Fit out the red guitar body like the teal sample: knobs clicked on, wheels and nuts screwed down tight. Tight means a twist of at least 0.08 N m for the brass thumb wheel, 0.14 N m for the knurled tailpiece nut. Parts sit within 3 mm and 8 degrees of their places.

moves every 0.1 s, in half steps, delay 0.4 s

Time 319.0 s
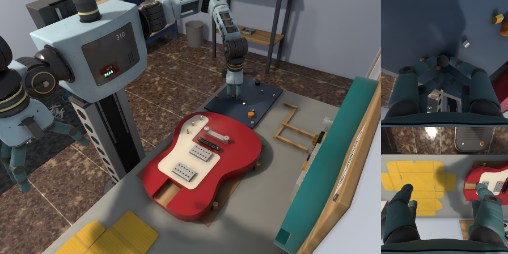C546 R424592322500600500560500580112t519434631i519566631m481566631r481434631e352562334 L533663457500600500487500401018t518515630i519481631m481495630r481505630e510587527

L381456400501536502500
L374466394501538502500
L369476394501540502500e552458370
L369486392499540503500
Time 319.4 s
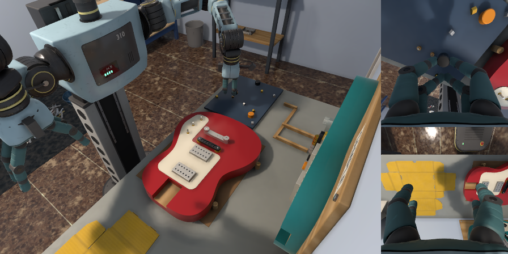C546 R424592322500600500560500580112t519434631i519566631m481566631r481434631e352562334 L525652449501600500478500402018t518515630i519481631m481495630r481505630e513583522

L373496397499538503500
L383508406499534503500
L403518423499528503500
L431526444496520502500
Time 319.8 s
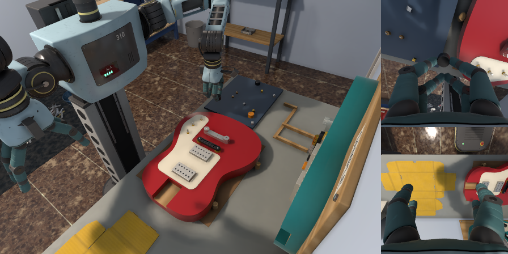C546 R424592322500600500560500580112t519434631i519566631m481566631r481434631e352562334 L508647435501600501461501408018t518515630i519481631m481495630r481505630e519579509

L458524466496514502500
L479516485
hold
hold
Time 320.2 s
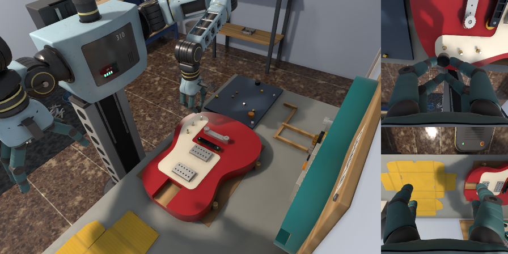C546 R424592322500600500560500580112t519434631i519566631m481566631r481434631e352562334 L488648418501600501443502418018t518515630i519481631m481495630r481505630e523576481

hold
hold
hold
hold
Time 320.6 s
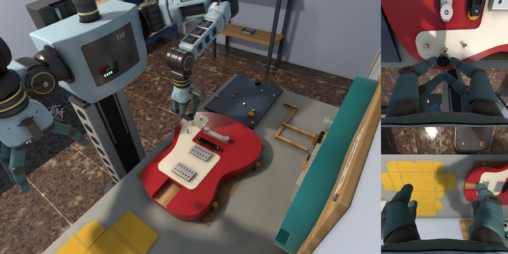C546 R424592322500600500560500580112t519434631i519566631m481566631r481434631e352562334 L484651415500600500439500421018t518515630i519481631m481495630r481505630e523577478

hold
L500500504
hold
hold
hold
L501500502
hold
hold
Lt500489496i500522490
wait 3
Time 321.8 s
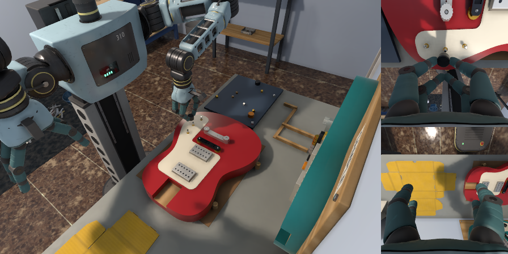C546 R424592322500600500560500580112t519434631i519566631m481566631r481434631e352562334 L484651415500600500439500421018t518515630i519481631m481495630r481505630e523577478

hold
hold
L503502497
L506506493
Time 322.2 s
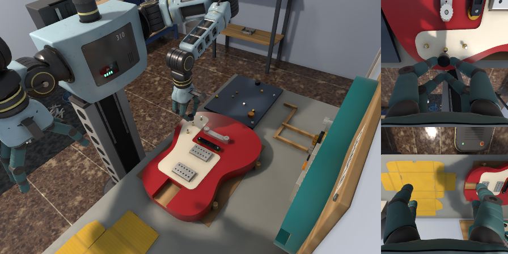C546 R424592322500600500560500580112t519434631i519566631m481566631r481434631e352562334 L484651415500600500439500421018t518515631i519482631m481495630r481505630e523577478

L509508490
L510508492
L507506495
L504506498
L500506500
hold
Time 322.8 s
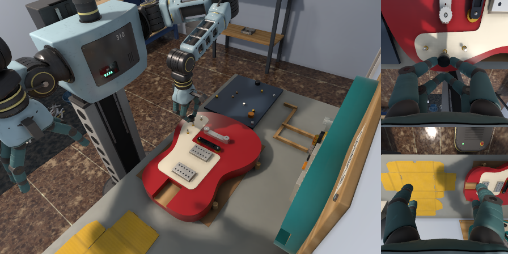C546 R424592322500600500560500580112t519434631i519566631m481566631r481434631e352562334 L485652414500600500439500421018t518515631i519482631m481495630r481505630e523577477

L499506503
L499508503
L499508503
L501508502
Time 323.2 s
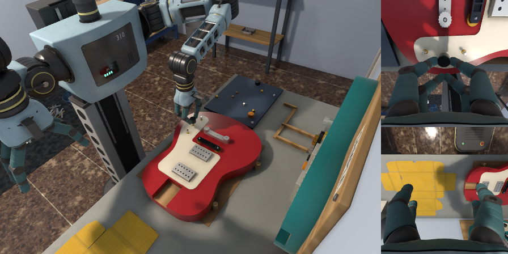C546 R424592322500600500560500580112t519434631i519566631m481566631r481434631e352562334 L486653413500600500439500421018t518515631i519482631m481495630r481505630e523578477

hold
hold
L499500503
hold
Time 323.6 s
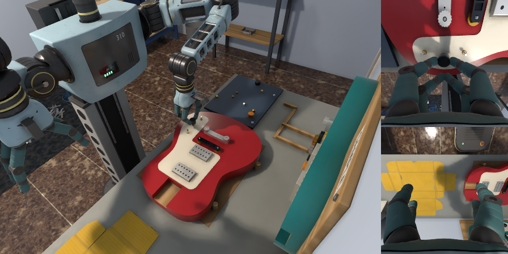C546 R424592322500600500560500580112t519434631i519566631m481566631r481434631e352562334 L486654413500600500439500421018t518515631i519482631m481495630r481505630e524579476

hold
L499506503
L499512503
L499512503
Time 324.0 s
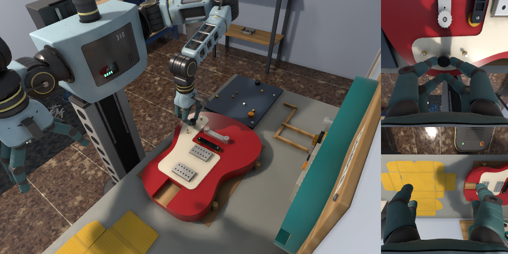C546 R424592322500600500560500580112t519434631i519566631m481566631r481434631e352562334 L486655413500600500439500421018t518515631i519482631m481495630r481505630e524579476

hold
hold
hold
Lt500494498i500511496m500509496r500491496
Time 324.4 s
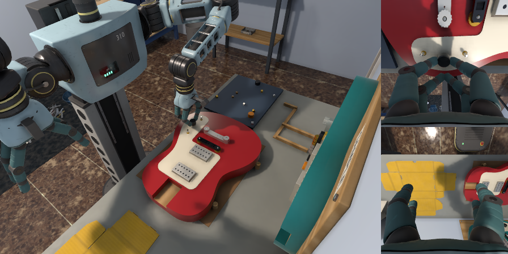C546 R424592322500600500560500580112t519434631i519566631m481566631r481434631e352562334 L486655413500600500439500421018t518515631i519482631m481495630r481505630e524579476

Lt500499500i500499500m500499500r500499500
Lt500502500i500498500m500498500r500502500
Lt500504500i500496500m500496500r500504500
Lt500510500i500490500m500485500r500516500
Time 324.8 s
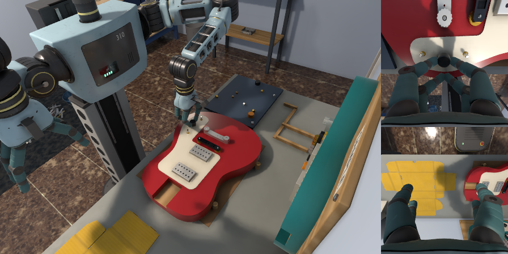C546 R424592322500600500560500580112t519434631i519566631m481566631r481434631e352562334 L486656413500600500439500421018t518516631i519482630m481495630r481506630e524580476

Lt500510500i500489500m500484500r500517500
Lt500504500i500495500
Li500503500m500493500
L499494503e500490500
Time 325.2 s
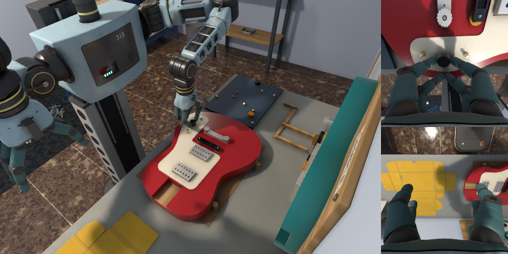C546 R424592322500600500560500580112t519434631i519566631m481566631r481434631e352562334 L486656413500600500439500421028t518521631i519477631m481489631r481511631e524580476

L499484503
L508472510500502500500i500501500
L520460522500508500500
L546458548500518500500
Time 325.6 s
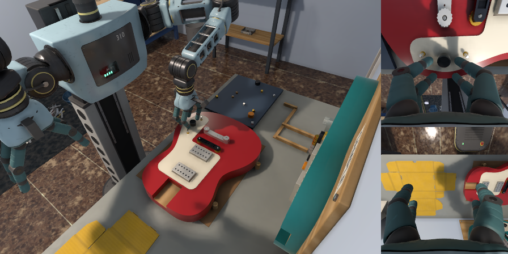C546 R424592322500600500560500580112t519434631i519566631m481566631r481434631e352562334 L486656413500600500439500421035t518525631i519474631m481476631r481524631e524579476

L579464580500530500500
L605474608500540500500
L624484626500548500500
L633492633502552499500
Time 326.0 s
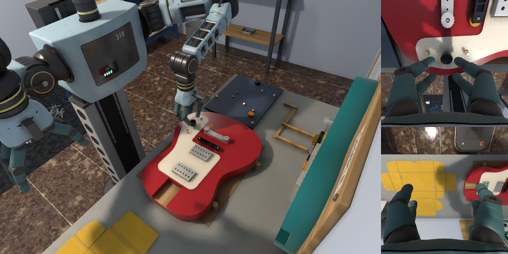C546 R424592322500600500560500580112t519434631i519566631m481566631r481434631e352562334 L488652414500600500437500422034t518525631i519475631m481476631r481525631e524577478

L634498635502552499500
L637504636502552499500
L637508636502554499500
L639512637502554499500
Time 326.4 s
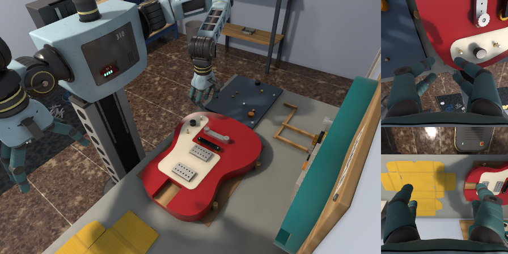C546 R424592322500600500560500580112t519434631i519566631m481566631r481434631e352562334 L504648430500600499422499437034t518525631i519475631m481475631r481525631e522578500

L638516635504554498500
L638520635504554498500
L638524633501552497500
L631530628501550497500
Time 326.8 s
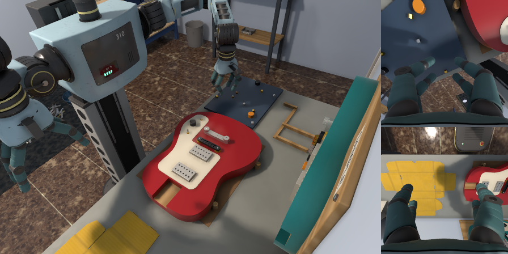C546 R424592322500600500560500580112t519434631i519566631m481566631r481434631e352562334 L529649454499600499406499466034t518525631i519475631m481475631r481525631e509585528

L620538617501546497500
L597542594503538497500
L569544567503528497500
L542536539
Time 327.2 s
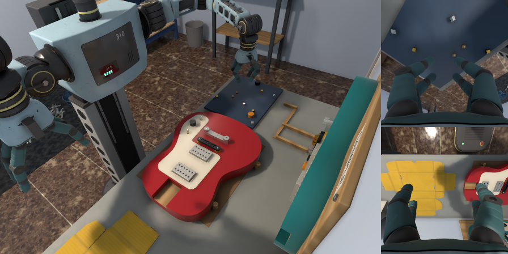C546 R424592322500600500560500580112t519434631i519566631m481566631r481434631e352562334 L550652474499600499400499494034t518525631i519475631m481475631r481525631e503587534

L521522519501508497500
hold
hold
hold
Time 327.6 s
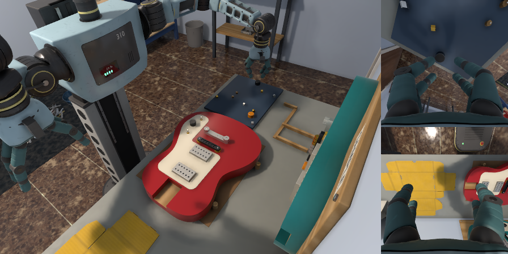C546 R424592322500600500560500580112t519434631i519566631m481566631r481434631e352562334 L564659487499600500401499511034t518525631i519475631m481475631r481525631e505588532

hold
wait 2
L497498499
hold
hold
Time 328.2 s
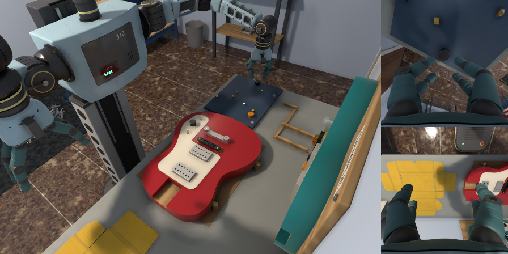C546 R424592322500600500560500580112t519434631i519566631m481566631r481434631e352562334 L565660488500600500401500513034t518525631i519475631m481475631r481525631e505588532

L497498499
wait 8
L498510501
L498522501
L497532499
L499534498
L498524501
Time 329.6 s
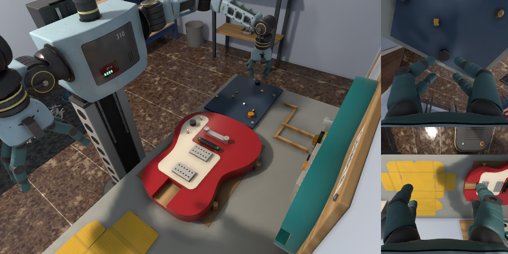C546 R424592322500600500560500580112t519434631i519566631m481566631r481434631e352562334 L565660487500600500401500513034t518525631i519475631m481475631r481525631e505588532

hold
L498504501
hold
hold
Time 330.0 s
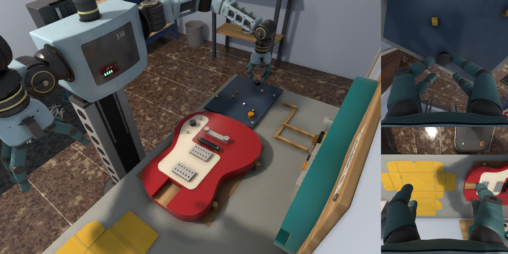C546 R424592322500600500560500580112t519434631i519566631m481566631r481434631e352562334 L565665487500600500401500513034t518525631i519475631m481475631r481525631e506588531

hold
Lt500495500i500504500m500504500r500495500
hold
Lt500495500i500504500m500504500
Lt500495500i500504500m500504500r500495500
Lt500495500i500504500m500504500
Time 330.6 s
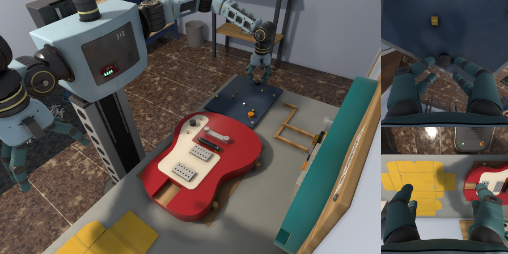C546 R424592322500600500560500580112t519434631i519566631m481566631r481434631e352562334 L565666487500600500401500513034t518525631i519475631m481475631r481525631e506588531

Lt500495500i500504500m500504500r500496500
Lt501500500i500499500m500504500r500496500
Lm500504500r500496500
Lm500504500r500496500
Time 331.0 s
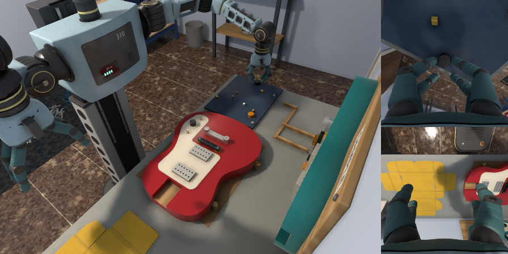C546 R424592322500600500560500580112t519434631i519566631m481566631r481434631e352562334 L565666487500600500401500513022t518518631i519480631m481480631r481519631e506588531

Lm500504500r500496500
Lt499500500m500504500r500496500
Lm500504500r500496500
Lm500504500r500496500
